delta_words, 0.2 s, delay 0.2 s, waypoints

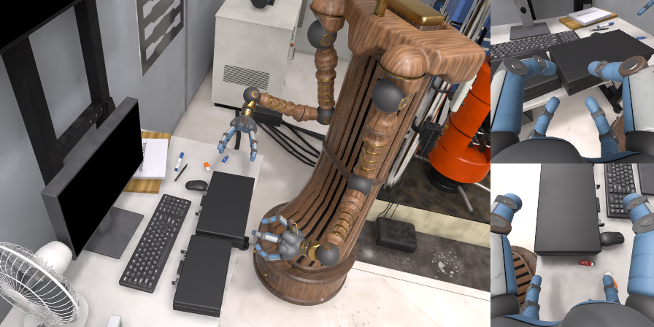R 89 1213 1402, -17 68 -71, -65 46 60, 195, tips 0 -110 179, 110 0 179, 0 110 179, -110 0 179. L 200 1256 970, -78 34 52, 19 -66 72, 80, tips 0 50 179, 49 0 179, -1 -50 179, -50 0 179. Camera 1407, 7 67 74, 99 -10 0

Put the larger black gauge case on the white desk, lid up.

done
